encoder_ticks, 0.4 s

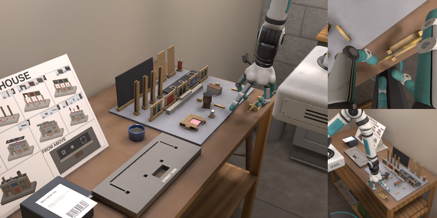R joints 42 40 132 40 3 97, 349 -243 53, 10 -4 -99, -99 -3 -10, 40, tips 0 -28 137, 109 -35 133, 17 22 136, -16 22 136, -111 -36 131. Torso joints 865. Base. Camera -16 952 690, 45 -74 -49, -84 -54 4
2520,2500,3551,2504,2084,3148,40,0,-28,137,109,-35,133,17,22,136,-16,22,136,-111,-36,131,865,0,0,2048

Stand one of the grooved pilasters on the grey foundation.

2520,2500,3551,2486,2085,3167,158,0,-90,147,86,-28,147,53,73,147,-53,73,147,-86,-28,146,865,0,0,2048
